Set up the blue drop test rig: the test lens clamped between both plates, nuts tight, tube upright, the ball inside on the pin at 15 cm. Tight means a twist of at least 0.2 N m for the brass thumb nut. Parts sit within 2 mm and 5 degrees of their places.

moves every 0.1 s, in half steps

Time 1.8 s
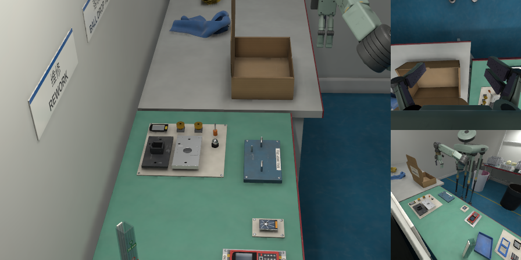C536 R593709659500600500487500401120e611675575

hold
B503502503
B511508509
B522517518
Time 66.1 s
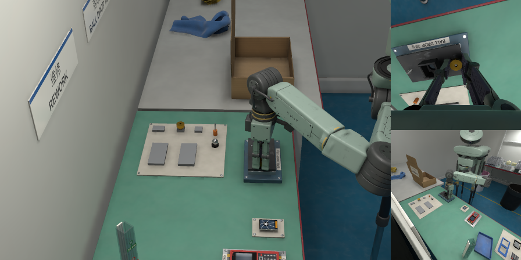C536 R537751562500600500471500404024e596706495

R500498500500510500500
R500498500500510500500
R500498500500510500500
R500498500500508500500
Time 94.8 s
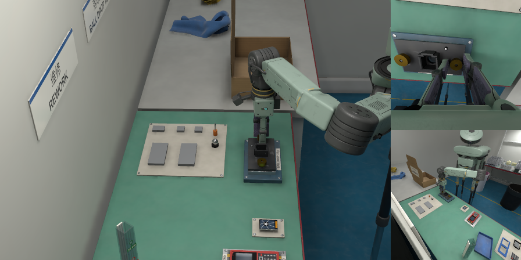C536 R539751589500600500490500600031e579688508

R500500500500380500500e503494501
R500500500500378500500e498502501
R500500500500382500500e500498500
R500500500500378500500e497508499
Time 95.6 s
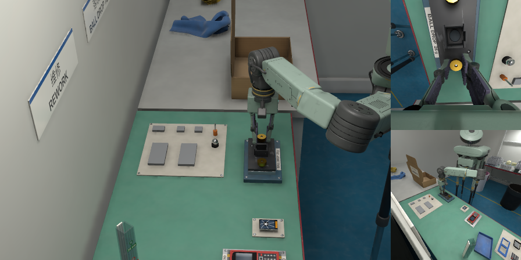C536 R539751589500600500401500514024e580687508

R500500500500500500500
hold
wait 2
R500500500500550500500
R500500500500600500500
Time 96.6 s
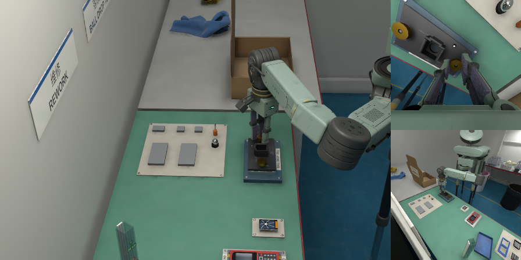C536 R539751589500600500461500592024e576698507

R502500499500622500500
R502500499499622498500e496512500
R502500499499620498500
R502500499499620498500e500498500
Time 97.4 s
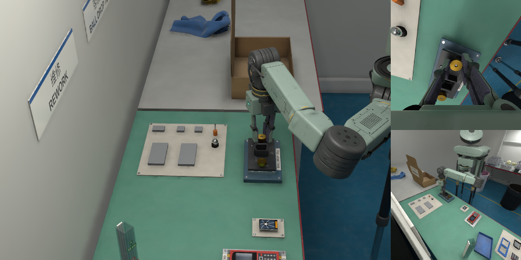C536 R539751590500600500599500517024e574703507

R501500497498620501500e501494502
R501500497499620498500
R501500497500620500500e499502503
R501500497498622501500e501494502
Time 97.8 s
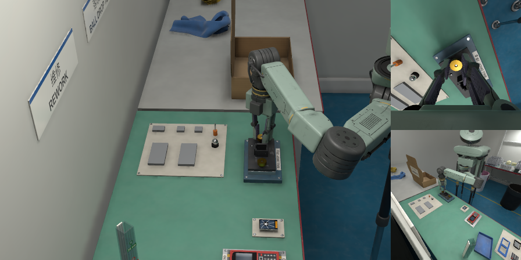C536 R539751590500600500574500433024e574704507

R501500497498620501500e500500500
R501500497500622500500e503494501
R499500498500622500500
R499500498498618501500e500498500
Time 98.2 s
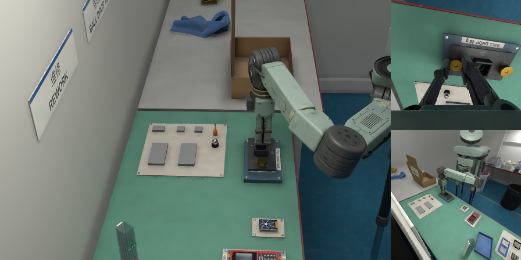C536 R540751590500600500494500400024e574704507

R499500498498620501500e502494499
R499500498500610500510
R499500498500570500507
hold
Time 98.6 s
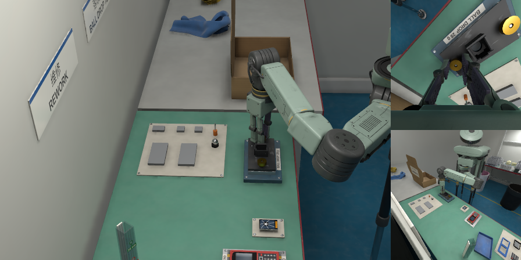C536 R539751589500600500428501431028e574706507

R500500500498504501500
R501500502498492501500
R500500500500450500500
R500500500500404500500
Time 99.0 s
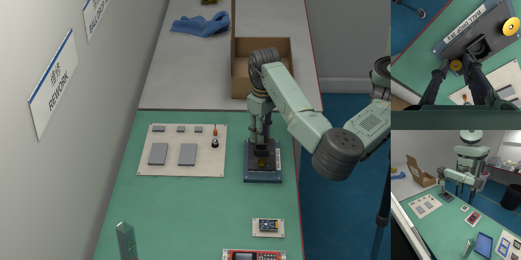C536 R539751589500600500438500422031e574704507

R500500500500384500500e515452500
R500500500500382500500
R500500500500378500500
R500500500501380502500
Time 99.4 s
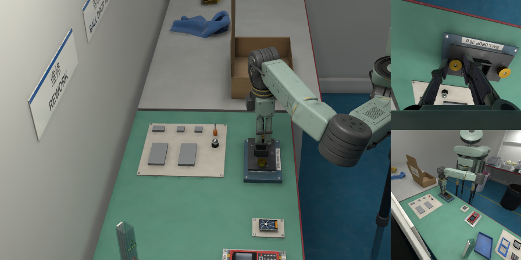C536 R539751589500600499521499402031e577694508

R500500500501380502500
R500500500502380499500e512476501
R500500500502380499500e504492500
R500500500500380500500e500500500
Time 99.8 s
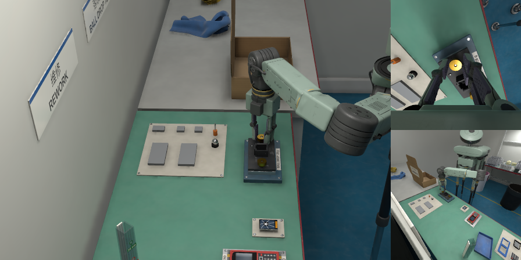C536 R539751589500600500589500455031e579688508

R500500500500378500500e501496502
R500500500500378500500e500500500
R500500500500380500500e502498499
R500500500501380502500e501500502
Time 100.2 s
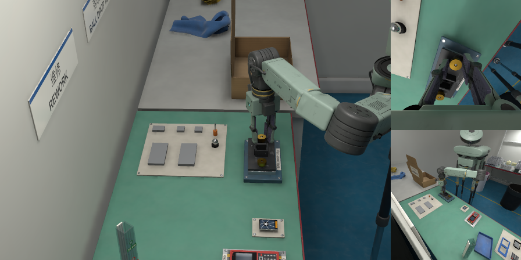C536 R539751589500600500595500532031e579688508

R500500500500380500500e502498499
R500500500500380500500e497506499
R500500500500380500500e500498500
R500500500500378500500e498504501
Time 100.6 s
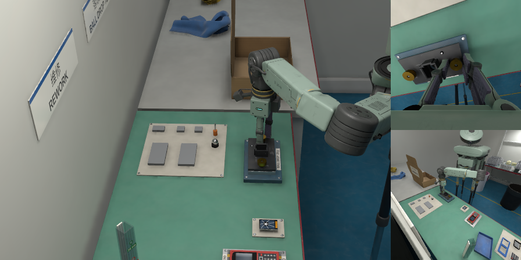C536 R539751589500600500524500597031e579688508

R500500500500378500500e503494501
R500500500500378500500e498504501
R500498500500380500500e500500500
R500500500500382500500e497506499
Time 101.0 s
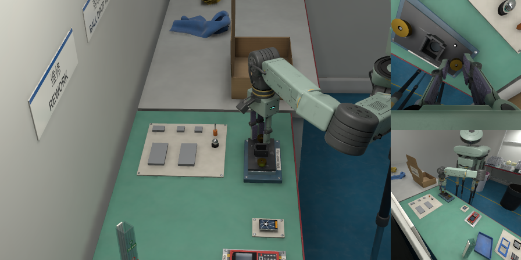C536 R539751589500600500439500579031e579688508

R500500500500378500500e503490503
R500500500500388500488
R500500500500430500500
hold
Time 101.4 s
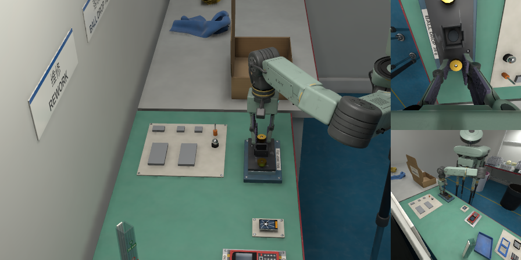C536 R539751589500600500401500516025e581684509

R500500500500496500500
hold
hold
R500500500500508500500
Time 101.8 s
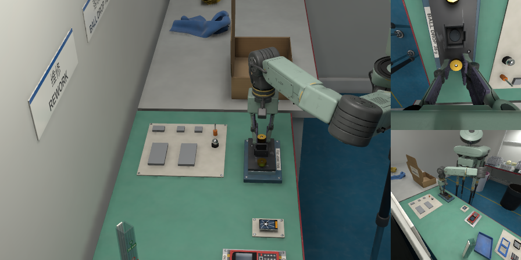C536 R539751589500600500401500514024e581683509

R500500500500550500500
R500500500500596500500e484546490
R500500500500616500500
R500500500500618500500
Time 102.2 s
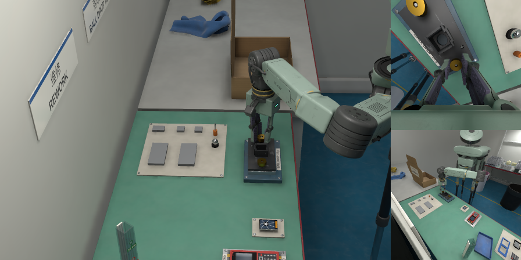C536 R539751589500600500426500567023e578691508

R500500500500618500500
R500500500500622500500
R502500499500620500500e484550499
R502500499500622500500
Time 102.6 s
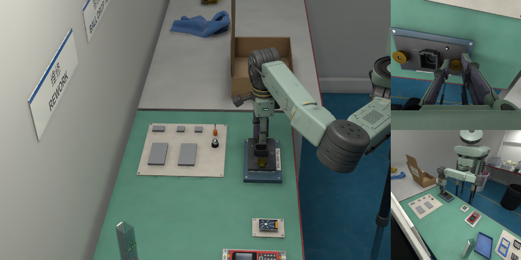C536 R539751589500600500505500600023e575701507

R502500499499622498500e495508503
R502500499499620498500
R502500499500620500500e499500503
R502500499500620500500e504494498
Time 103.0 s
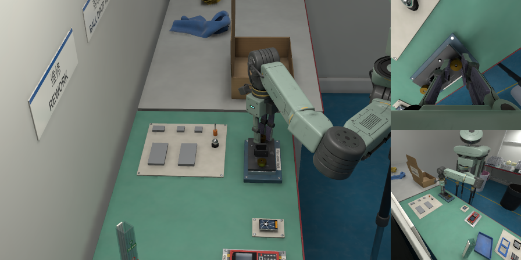C536 R539751589500600500581500558023e574704507

R502500499500620500500
R502500499498620501500e502494499
R502500499498622501500
R502500499498618501500e502494499
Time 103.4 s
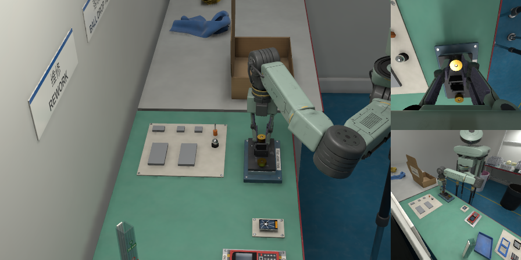C536 R539751590500600500596500472023e574704507

R501500497500620500500e505492497
R501500497500622500500e501498502
R501500497500620500500e504496498
R501498497498620501500
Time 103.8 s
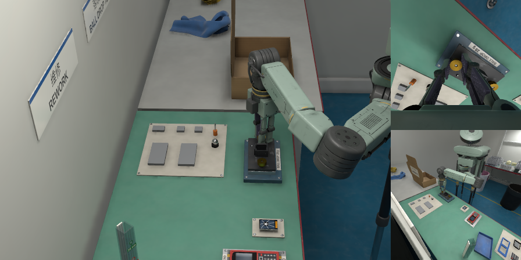C536 R539751590500600500538500408024e574703507

R501498497498620501500e504492498
R502500499500620500500e501496502
R501500497500602500500
R499500498498582501500
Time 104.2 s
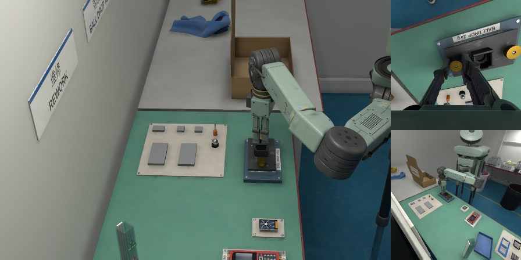C536 R540751589500600501458500409024e574705507

R497498499498552501500
R500498500500524500500
R500500500500512500500
R499500498500508500500
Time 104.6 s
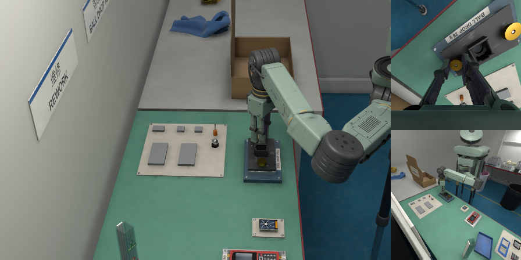C536 R539751589500600500437500423024e573707507

R499500498500508500500
R499500498500508500500
R500498500500510500500
R500498500500508500500
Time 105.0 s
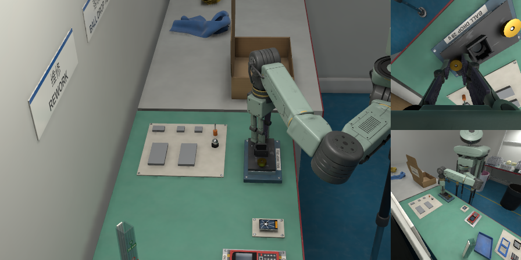C536 R540751589500600500433500426024e573707507

hold
hold
R499498498500502500510
R500498500500502500507
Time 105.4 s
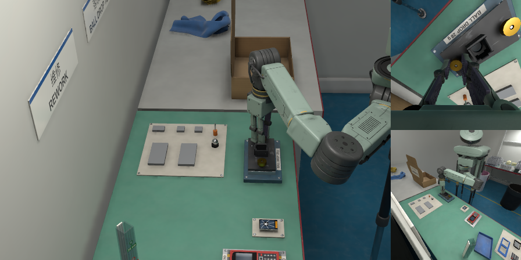C536 R540751589500600500431500427024e573708507

hold
R500500500
hold
hold
R500488500500500500525
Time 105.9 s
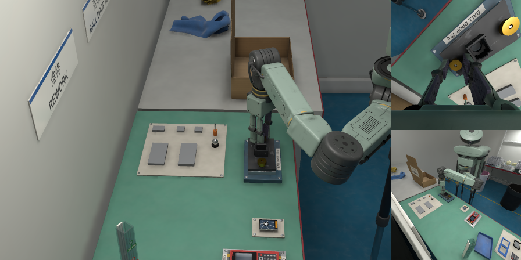C536 R539751589500600500431500428031e573707507

R500472500500498500500
R500448500500486500500e511436506
R500428500500470500500e521410508
R500424500498446501500e522414510
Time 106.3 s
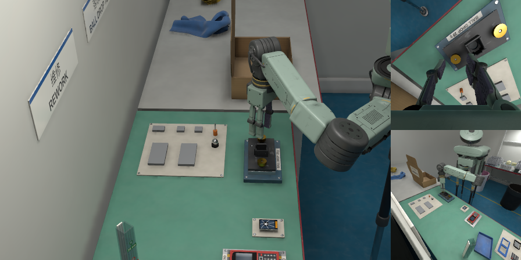C536 R539740589500600500439500421050e575696508

R500436500500430500500e520434510
R500452500500434500500e519446509
R500462500500448500500e508470507
R500474500502464499500e503488505
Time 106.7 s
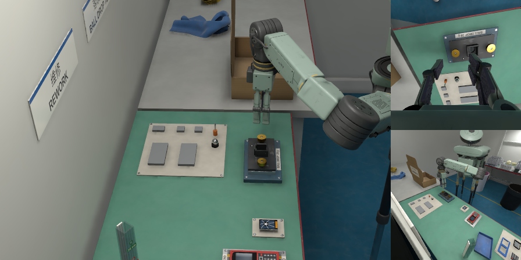C536 R540729589499600500481499402056e579685510

R498486501502478499500e502492504
R500494500500490500500e501496502
Re500498500
hold
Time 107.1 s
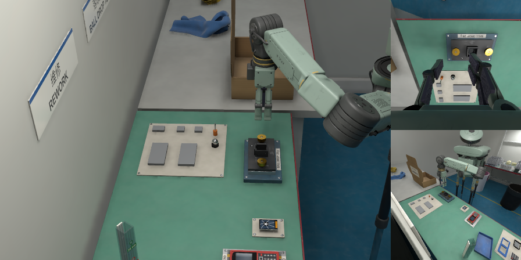C536 R539727589500600500492500400056e579684510

hold
hold
B501502500
B503506500
B504510500
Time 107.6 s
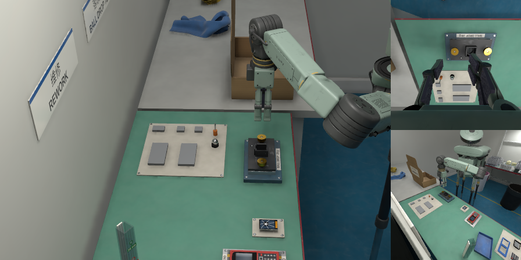C536 R539727588500600500491500400056e579684509

B506514500
B508519500
B510523500
B512526500
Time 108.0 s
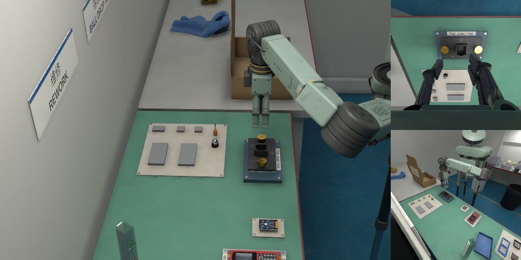C536 R536727579500600500491500400056e577684501

B513529500
B514532500
B515535500
B516537500
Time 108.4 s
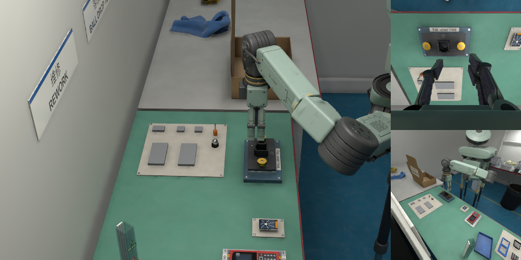C536 R532727564500600500491500400056e572684487

B517540500
B518541500
B519543500
B519543500
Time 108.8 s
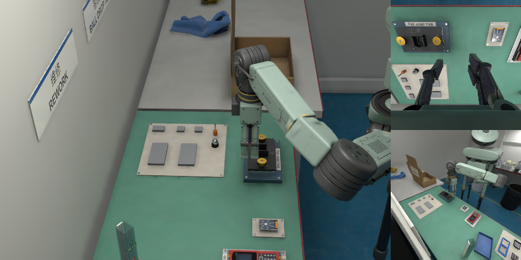C536 R526727545500600500491500400056e567684468

B519543500
B520544500
B520544500
B519543500
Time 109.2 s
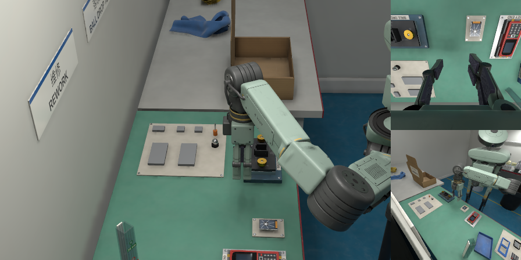C536 R520727525500600500491500400056e561684448

B518542500
B518541500
B517539500
B516537500
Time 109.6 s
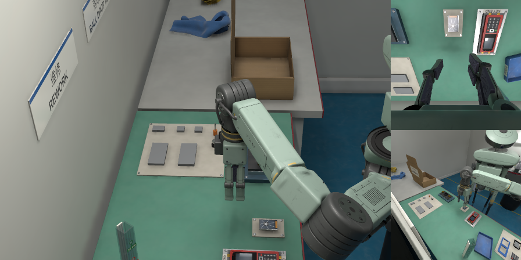C536 R515727507500600500491500400056e555684429

B515534500
B514532500
B512528500
B510524500
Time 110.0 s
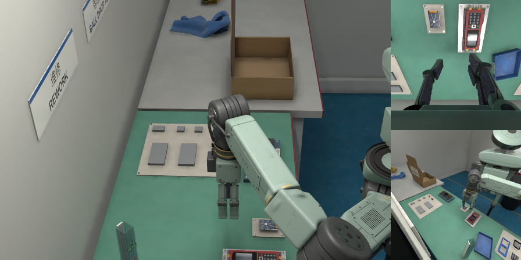C536 R511727493500600500491500400056e551684415

R501500502 B509520500
B508517500
B506513500
B504509500
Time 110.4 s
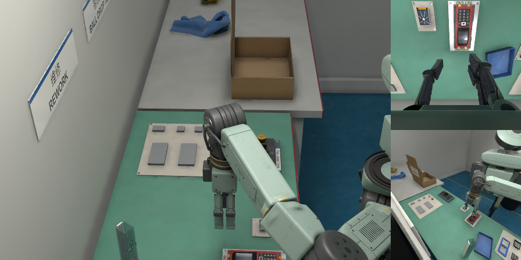C536 R509727486500600500491500400056e549684407

B502505500
hold
hold
hold
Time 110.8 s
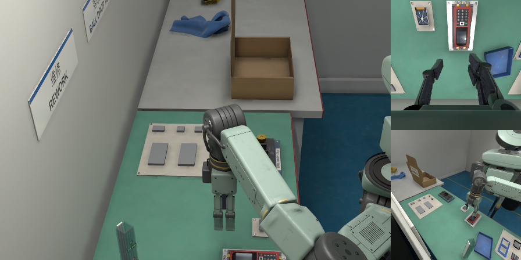C536 R509727485500600500491500400056e548684406

R491490495500496500500
R478476490500488500500
R459454484500478500500
R443434476500470500500
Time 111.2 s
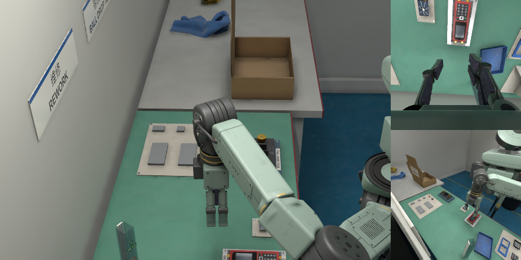C536 R502720482500600500503500400056e549681407

R428424467500462500500
R417422463500458500500
R407430461500452500500
R402444459498450501500e479464545
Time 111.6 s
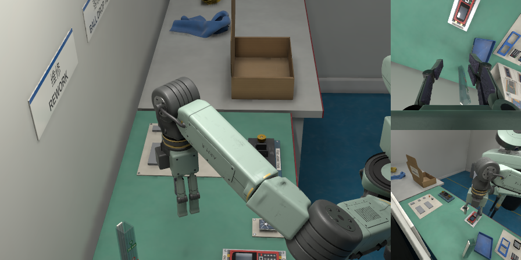C536 R484704474501600501535500406056e546673414

R398462455498448501500e473472547
R398476457499448503500
R412490461499454503500
R430498468499464503500
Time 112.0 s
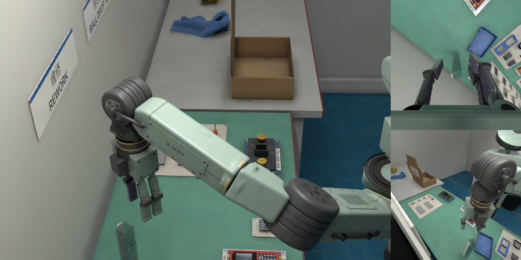C536 R464699465501600501566500424056e539670424

R453502480499476503500
R470502487498484501500
R485504496
R495502498
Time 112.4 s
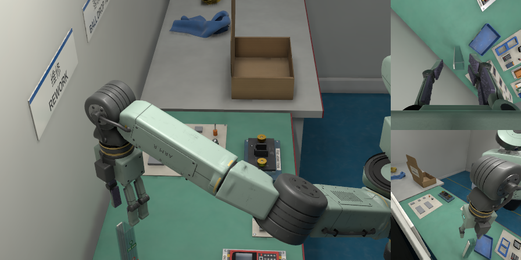C536 R458699463501600500573499431056e535670428

R500502500499500503500
R500500500
hold
hold
hold
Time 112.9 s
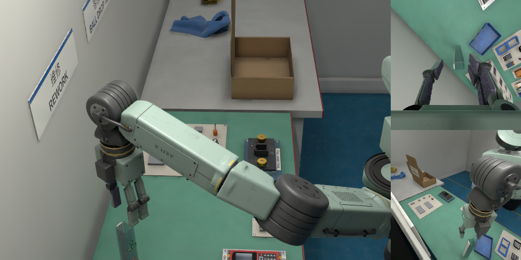C536 R458699463500600500573500431056e535670427

R496508491500496500500
R493520481500490500500
R491540476500488500500
R492556477500488500500
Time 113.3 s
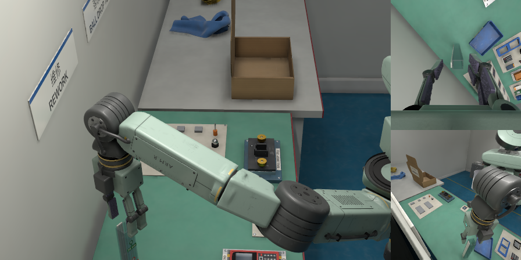C536 R457705459500600500577500436056e535672425

R493560485
R497554495
R500538500
R501524502
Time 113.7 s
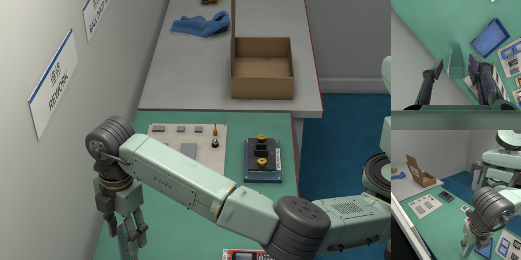C536 R456716458500600500578500438056e536677421

R500510500
hold
hold
R500500500500500500467
hold
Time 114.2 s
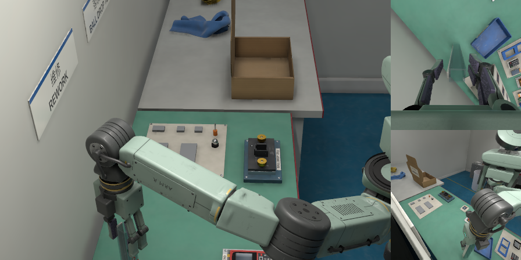C536 R456716458500600500578500438054e536678421

hold
hold
hold
hold
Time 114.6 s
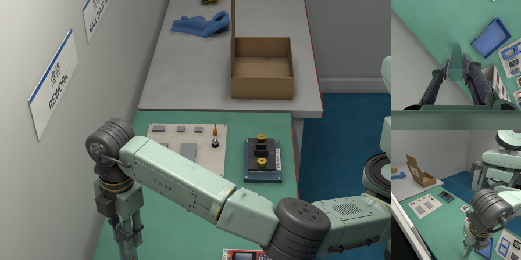C536 R456717458500600500578500438029e536678421

hold
hold
hold
hold
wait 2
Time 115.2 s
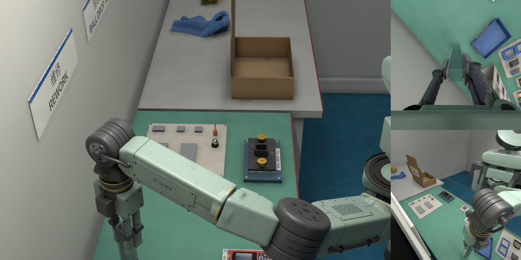C536 R456717458500600500578500438029e536678421

R500486500
R500466500501500502500
R502438504499500503500
R507420510499498503500
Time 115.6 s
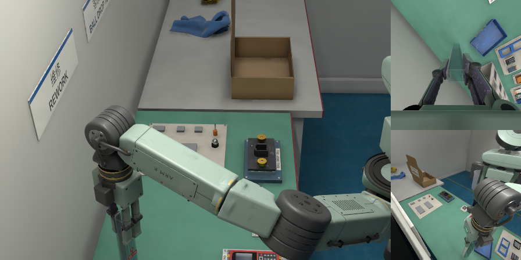C536 R457707458499600500579501438029e536675423

R522426534499496503500
R539446557499492503500e509480509
R557474580499490503500e508490498
R568494594501488502500e503498497
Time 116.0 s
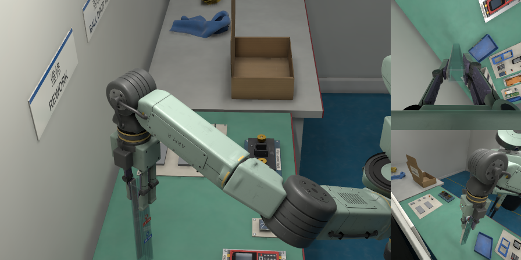C536 R464698470496600499582502442029e538669425

R571500602501486502500e496502502
R571500602501486502500e492498512
R571500602500486500500e481504520
R572500603500486500500e479498527
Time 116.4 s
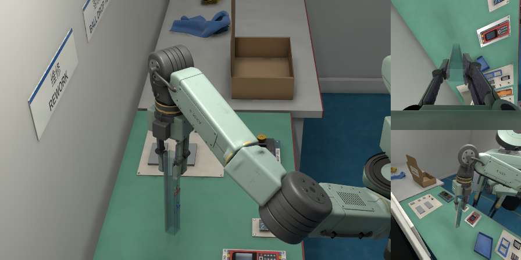C536 R482697494494600498588504452029e536669427

R572502603501488502500e479494536
R572500603501488502500e472498544
R573500605501486502500e466500555
R572500603500486500500e465500562
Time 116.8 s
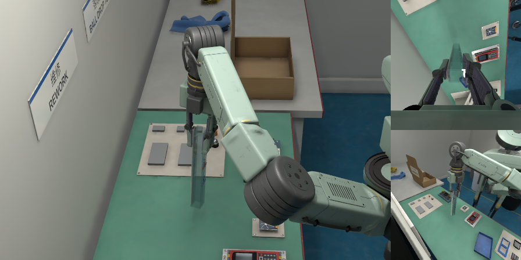C536 R497698517493600497592506461029e530668437

R572500603500486500500e466498573
R571500602501488502500e469498580
R572500603499488503500e472498588
R572500603499486503500e475498598
